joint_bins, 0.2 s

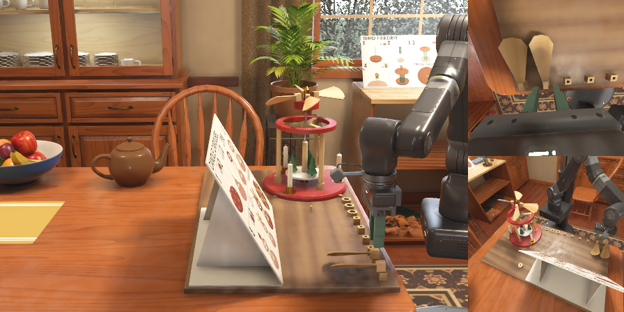R joints -68 42 69 1 70 56, 326 508 844, -2 0 -100, 21 -98 0, 28. Torso joints 308. Base. Camera 375 1691 1382, 21 -93 -29, -98 -21 -1

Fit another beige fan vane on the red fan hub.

128 131 129 128 125 128 65 128 128 128 128
